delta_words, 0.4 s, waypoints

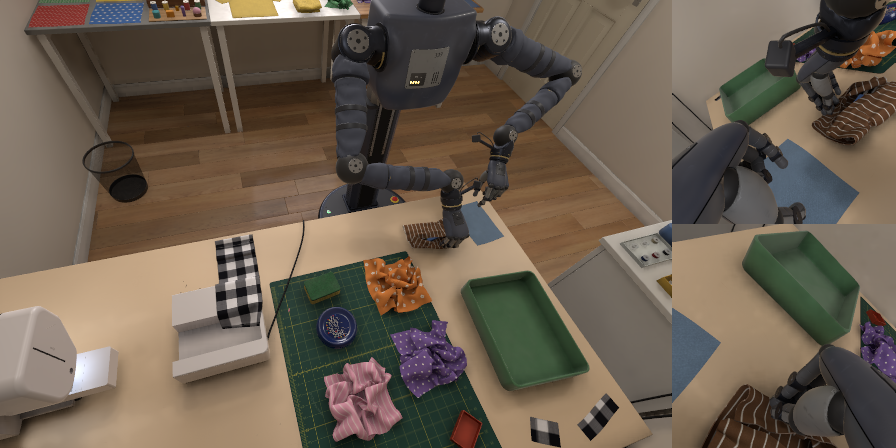R 456 908 603, 0 100 0, 36 0 -93, 0, tips 15 44 125, 21 52 126, 4 47 126, -12 47 122, -27 49 110. L 565 849 751, -20 96 -17, 2 18 98, 25, tips 15 -19 124, 15 -75 125, 6 -43 74, -10 -40 66, -22 -39 60. Base. Camera 1677, 6 81 58, 100 -8 0

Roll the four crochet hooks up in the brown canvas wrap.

R right 2 near 8 tipnear 1t502512496i500493498m501496498l500500500 L left 1 away 1 close 1t500500500m500500501r500500500l500500499 B500500500
